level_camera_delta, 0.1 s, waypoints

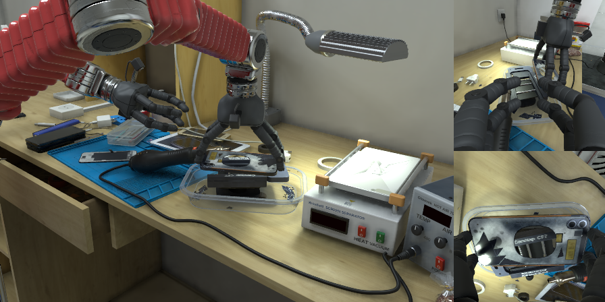R 32 363 870, 1 99 11, -99 -1 16, 126, tips 18 -84 140, 18 85 139, -18 85 139, -18 -84 140. L -107 300 963, 91 31 -26, -26 -5 -96, 24, tips 18 20 147, 18 -20 147, -18 -20 147, -18 20 146. Camera 472, 0 37 93, 100 -1 0

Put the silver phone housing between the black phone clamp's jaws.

R487507554505483498500t500511504i500483507m500483507r500518507 L500500500500500500501t500500500i500499500m500499500r500500500
